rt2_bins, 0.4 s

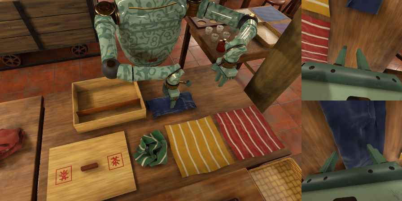R 460 5 23, 0 -1 -100, 100 0 0, 82. L 502 252 143, 0 0 -100, -100 1 0, 28. Base. Camera 1003 -285 813, -57 19 -80, 28 96 3

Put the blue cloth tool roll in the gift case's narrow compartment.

0 128 128 125 128 128 128 65 128 128 128 128 128 128 190 128 128 128
